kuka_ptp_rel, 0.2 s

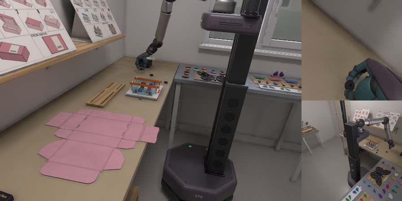R joints 32 93 -9 67 -60 -29 39, 550 -283 830, 0 0 -100, 100 -4 0, 19, tips 15 27 124, 24 60 126, 6 61 125, -10 40 59, -21 40 54. Torso joints 964. Base. Camera 188 1274 1294, 15 -90 -42, -98 -20 7

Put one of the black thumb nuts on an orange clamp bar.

PTP_REL {A1 -2.77, A2 -2.34, A3 0.05, A4 4.95, A5 -1.56, A6 -3.22, A7 -4.76}
GRIP(3.5)
SET_thumb({thumb_x -0.3, thumb_y 4.4, thumb_z -1.8})
SET_index({index_x 0.0, index_y -2.6, index_z -0.4})
SET_middle({middle_x 0.0, middle_y -1.3, middle_z -0.1})
SET_ring({ring_x 0.1, ring_y 0.4, ring_z -1.6})
SET_little({little_x -0.2, little_y 0.6, little_z -1.3})
